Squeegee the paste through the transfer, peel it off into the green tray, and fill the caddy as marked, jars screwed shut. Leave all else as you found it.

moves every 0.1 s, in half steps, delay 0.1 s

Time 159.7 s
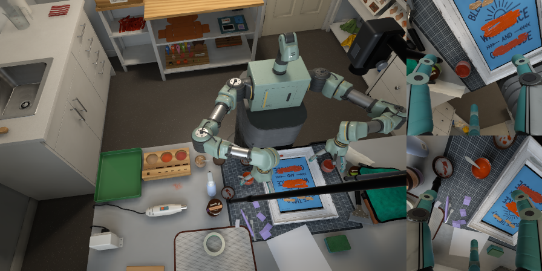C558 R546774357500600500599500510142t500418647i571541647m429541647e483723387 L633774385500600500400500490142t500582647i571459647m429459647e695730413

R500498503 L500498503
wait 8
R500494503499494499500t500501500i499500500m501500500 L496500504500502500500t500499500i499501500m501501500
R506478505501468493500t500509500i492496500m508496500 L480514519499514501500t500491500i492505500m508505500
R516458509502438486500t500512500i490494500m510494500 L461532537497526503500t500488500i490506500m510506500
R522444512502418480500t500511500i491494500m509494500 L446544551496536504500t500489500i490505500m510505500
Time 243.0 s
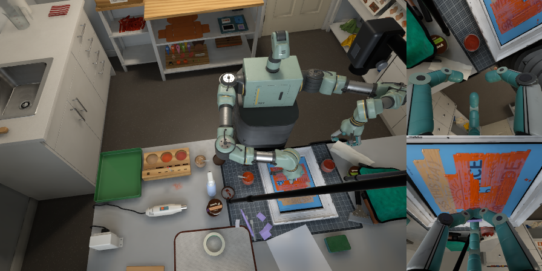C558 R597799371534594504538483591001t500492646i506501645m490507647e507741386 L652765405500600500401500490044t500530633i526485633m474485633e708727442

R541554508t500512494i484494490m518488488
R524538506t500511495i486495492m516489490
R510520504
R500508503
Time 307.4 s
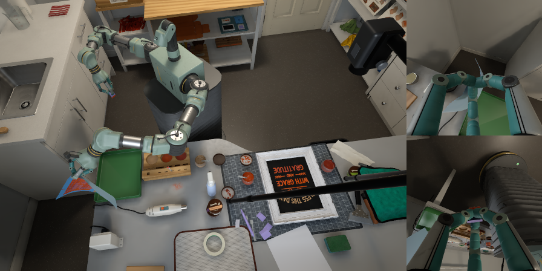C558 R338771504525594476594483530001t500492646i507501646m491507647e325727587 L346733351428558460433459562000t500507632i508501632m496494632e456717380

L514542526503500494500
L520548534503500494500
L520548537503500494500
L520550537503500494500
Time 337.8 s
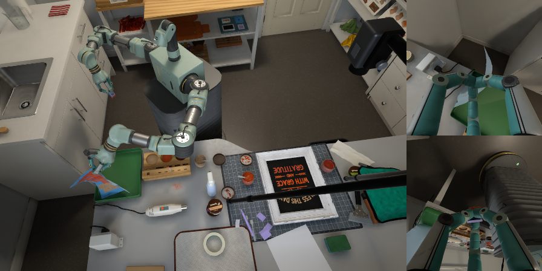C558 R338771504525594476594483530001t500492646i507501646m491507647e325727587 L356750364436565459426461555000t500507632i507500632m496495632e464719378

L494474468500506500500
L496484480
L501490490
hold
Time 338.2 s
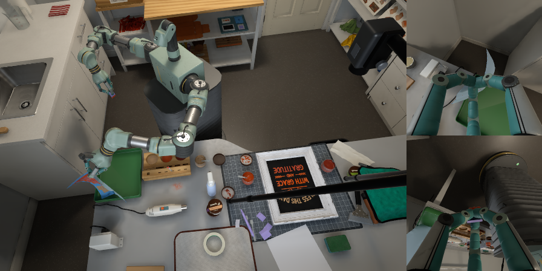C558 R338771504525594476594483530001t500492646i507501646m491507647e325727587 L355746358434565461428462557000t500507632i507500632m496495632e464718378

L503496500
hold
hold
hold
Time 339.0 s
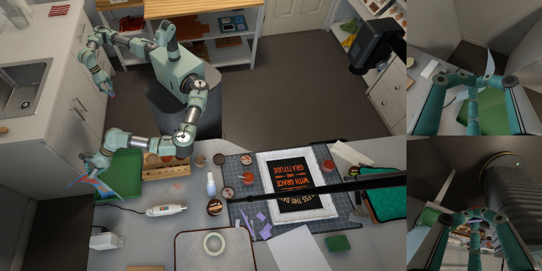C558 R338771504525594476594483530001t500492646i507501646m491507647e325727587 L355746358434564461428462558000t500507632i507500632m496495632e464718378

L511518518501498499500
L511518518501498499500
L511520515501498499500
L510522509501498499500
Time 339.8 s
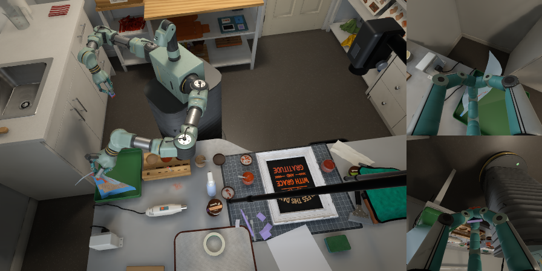C558 R338771504525594476594483530001t500492646i507501646m491507647e325727587 L358755362436566460426462556000t500507632i507500632m496495632e465721377

L507514501
hold
L504500501
hold
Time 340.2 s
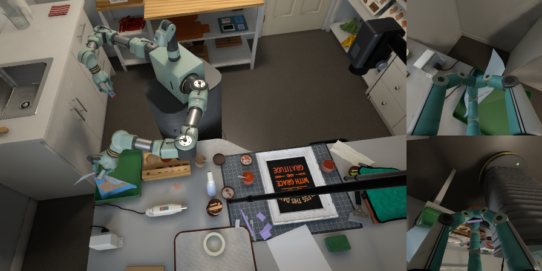C558 R338771504525594476594483530001t500492646i507501646m491507647e325727587 L359757362437567461426462555000t500507632i507500632m496495632e466723377

hold
hold
hold
hold
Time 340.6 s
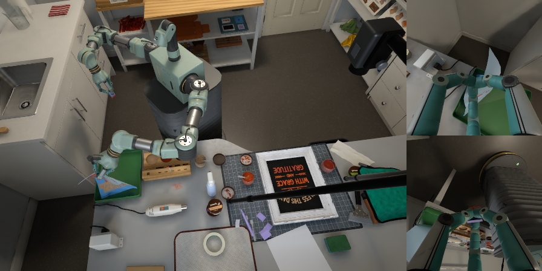C558 R338771504525594476594483530001t500492646i507501646m491507647e325727587 L359757362437567461426462555000t500507632i507500632m496495632e466723377

hold
hold
hold
hold
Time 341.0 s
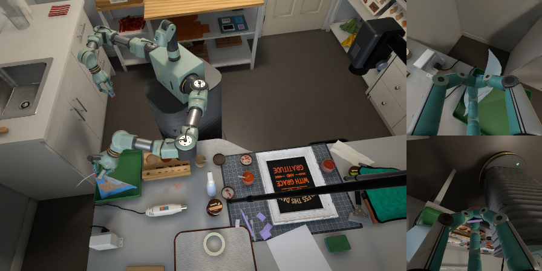C558 R338771504525594476594483530001t500492646i507501646m491507647e325727587 L359757362437567461426462555000t500507632i507500632m496495632e466723377

hold
L507512522501498496500
L513526545504496493500
L517536561505494491500
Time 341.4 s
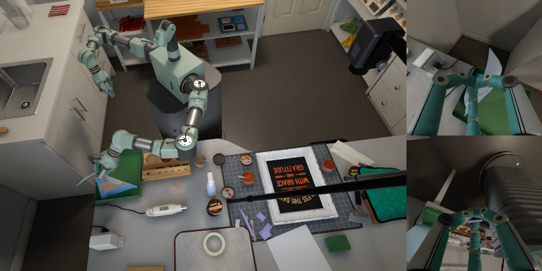C558 R338771504525594476594483530001t500492646i507501646m491507647e325727587 L359759364438568461425463555000t500507632i507500632m496495632e466723377

L519538563507492493500
L519538563507490493500
L519538563505490491500
L519538563505492491500
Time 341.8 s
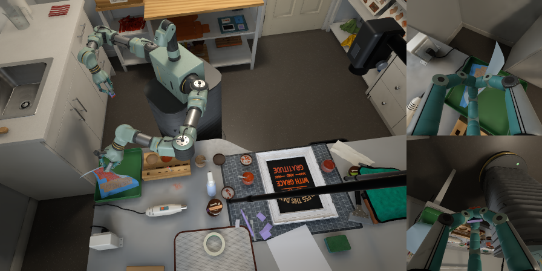C558 R338771504525594476594483530001t500492646i507501646m491507647e325727587 L362766375443572460421464549000t500507632i507500632m496495632e464723377

L519540563505492491500
L517540561507492493500e466502507
L516540560507492493500e466500507
L516542560508492491500
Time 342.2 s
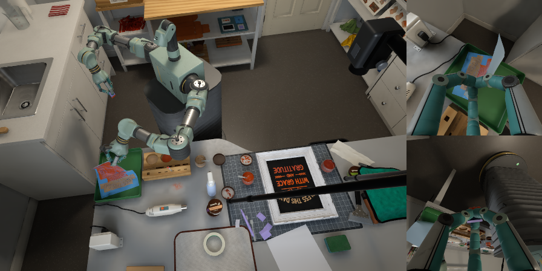C558 R338771504525594476594483530001t500492646i507501646m491507647e325727587 L365774386449576460416467544000t500507632i508500632m496495632e459723378

L514542559509492490500
L514544559509490490500
L514544556509490490500
L515546557509490490500
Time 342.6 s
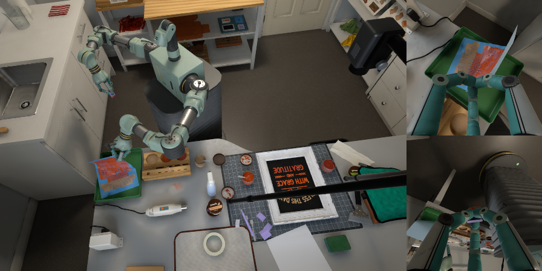C558 R338771504525594476594483530001t500492646i507501646m491507647e325727587 L368782397456581461412470537000t500507632i508500632m496494632e452724380

L515546557509492490500
L514546556509492490500
L512546555509492490500
L512544549509490490500
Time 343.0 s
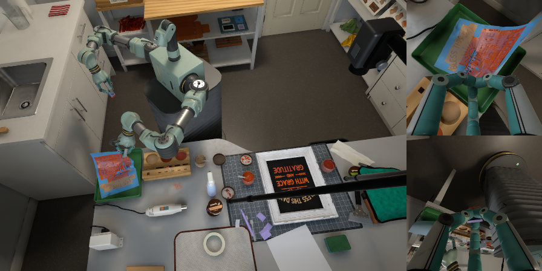C558 R338771504525594476594483530001t500492646i507501646m491507647e325727587 L370791407463586464409474531000t500507632i508500632m496495632e445727382

L512542543509492490500
L509540538511494491500
L507538534510496492500
L507536531510496492500
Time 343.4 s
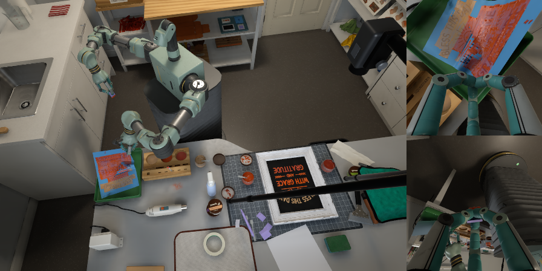C558 R338771504525594476594483530001t500492646i507501646m491507647e325727587 L372799415470590468406478525000t500507632i508500632m496494632e438732384

L507536528510496492500
L507536528510496492500
L505532524508496494500
L506522517505496494500
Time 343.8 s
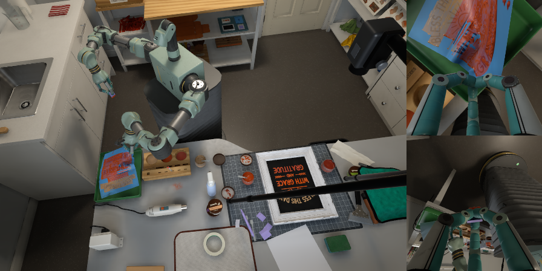C558 R338771504525594476594483530001t500492646i507501646m491507647e325727587 L372806420475593472404481521000t500507632i508500632m496495633e435737386

L505510510
hold
hold
hold
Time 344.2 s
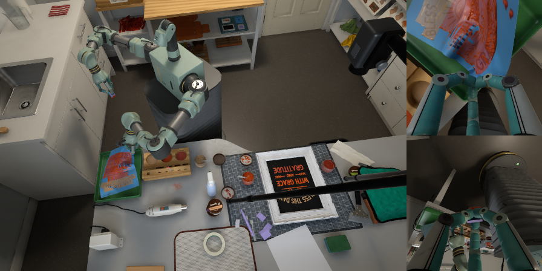C558 R338771504525594476594483530001t500492646i507501646m491507647e325727587 L373808422478594474403483520000t500507632i508500632m496495633e433739387

hold
hold
hold
L493500499500506500500
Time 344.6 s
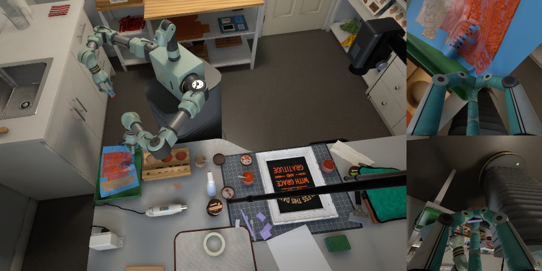C558 R338771504525594476594483530001t500492646i507501646m491507647e325727587 L373808422478594474404483520000t500507632i508500632m496495633e433739387

L483502501500510500500
L475504501500514500500
L476502503501514501500t500488491i482507485m515512484
L483500501t500494494i489503490m508508489
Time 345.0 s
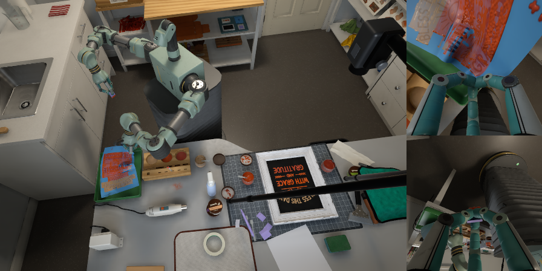C558 R338771504525594476594483530001t500492646i507501646m491507647e325727587 L370809422477594475405483525000t500507632i508500632m496494633e432740388

Lt500506499i502496498m495500497
Lt500515502i512490501m485495500
Lt500517504i513489503m483494502
Lt500510501i510491502
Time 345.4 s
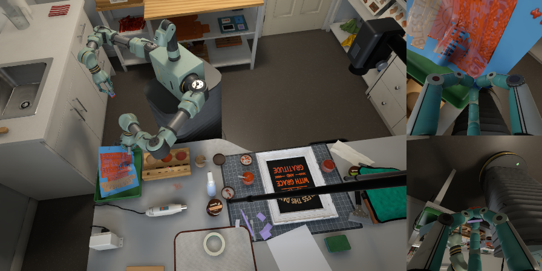C558 R338771504525594476594483530001t500492646i507501646m491507647e325727587 L368809422475594476406482528014t500517632i513495631m488493631e432740388

Li504496501m495497501
hold
hold
hold
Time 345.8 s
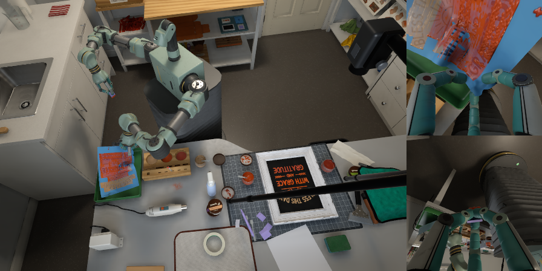C558 R338771504525594476594483530001t500492646i507501646m491507647e325727587 L368810422475594476406482528030t500523632i520489633m480488633e432740388

hold
hold
L503494500t500504500i503498500m497498500
L504472498t500507500i506496500m494497500
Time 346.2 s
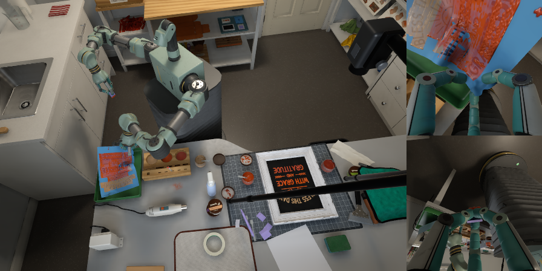C558 R338771504525594476594483530001t500492646i507501646m491507647e325727587 L368810422475594476406482528030t500523632i520489633m480488633e432740388

L506448497
L507428495m496498500
L510426495
L510424495
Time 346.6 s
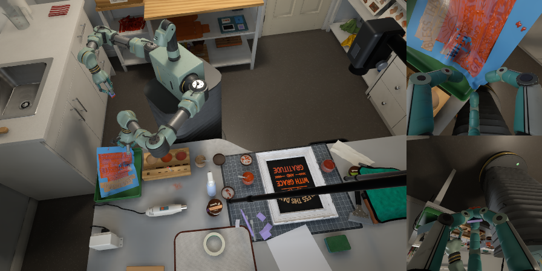C558 R338771504525594476594483530001t500492646i507501646m491507647e325727587 L368801422475594476406482528043t500530632i526485633m474485633e432735387

L508426494
L507426495
L507434495
L506452497
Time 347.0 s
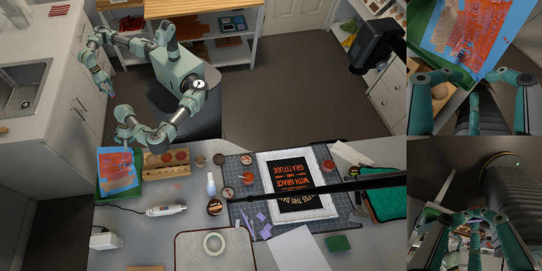C558 R338771504525594476594483530001t500492646i507501646m491507647e325727587 L369788421475594476406482528044t500530632i526485633m474485633e435726387

L504474498
L504490498
hold
hold
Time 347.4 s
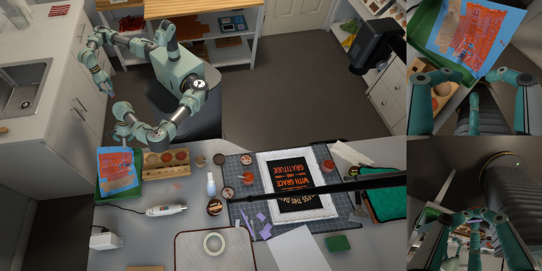C558 R338771504525594476594483530001t500492646i507501646m491507647e325727587 L370783420475594476406482528044t500530632i526485633m474485633e436722387

hold
hold
L521468503t500504504i507496507m494496507
L541438502500498500500t500508510i510494512m490494512
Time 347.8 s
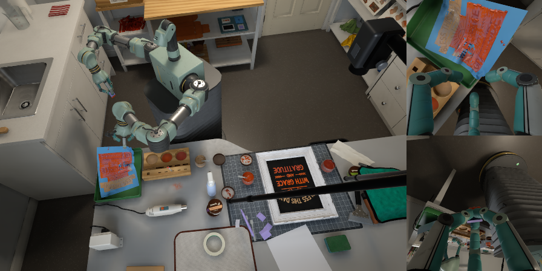C558 R338771504525594476594483530001t500492646i507501646m491507647e325727587 L370783420475594476406482528045t500530633i526485633m473485633e436722387

L561424493504488501500t500510511i509495510
L573434482513472501500t500507507
L581452468523450499500t500504503
L587464458530430500500
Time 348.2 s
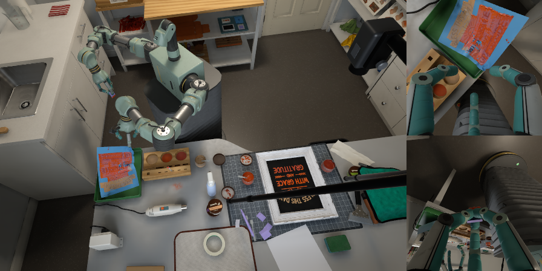C558 R338771504525594476594483530001t500492646i507501646m491507647e325727587 L380771419477595478403481517067t500540645i536479644m464479644e443716384

L591474450532418497500t500500499
L597478447531412496500t500500499
L595478446529412492500
L597480447525412490500
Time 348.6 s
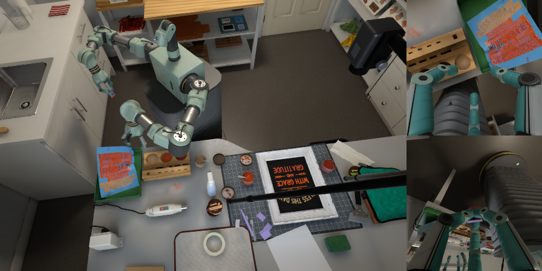C558 R338771504525594476594483530001t500492646i507501646m491507647e325727587 L397767410487598488408484465068t500541644i537479645m464479645e460717379

L592480449522414488500
L587482452519420488500
L561486466514444491500
L533492481508470494500
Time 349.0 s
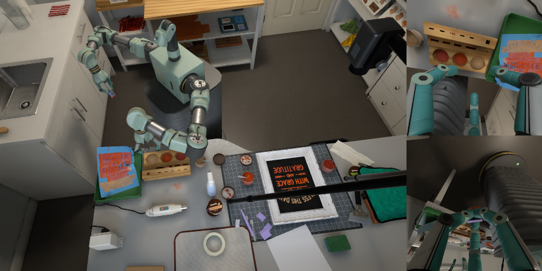C558 R338771504525594476594483530001t500492646i507501646m491507647e325727587 L413764401498600498438497422068t500541644i537479645m464479645e477720376

hold
hold
L501498501499500499500
hold
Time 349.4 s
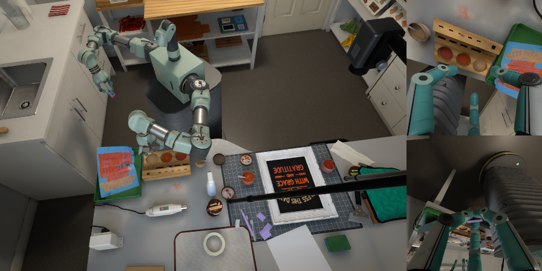C558 R338771504525594476594483530001t500492646i507501646m491507647e325727587 L416763400500600501444500417068t500541644i537479645m464479645e481720376

hold
hold
hold
B498502501
